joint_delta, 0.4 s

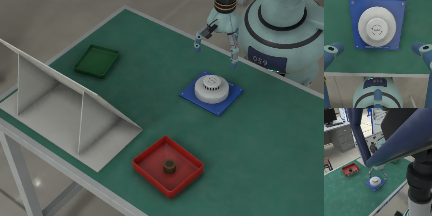R joints 9 -7 124 2 52 116, 318 -48 139, 0 0 -100, -59 -81 0, 125, tips 0 -71 146, 61 35 147, -61 35 147. Torso joints 155. Base. Camera 1457 449 1172, -59 -37 -72, -51 86 -3

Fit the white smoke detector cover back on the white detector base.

done
